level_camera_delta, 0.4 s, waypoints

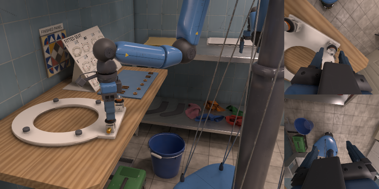R 657 397 1471, 0 100 0, 100 0 -1, 94. L -122 416 750, -1 100 0, 24 0 -97, 52. Base. Camera 509, -1 42 91, 100 2 0

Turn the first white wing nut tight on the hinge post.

R500500500 L500500500500498500460 B500500500
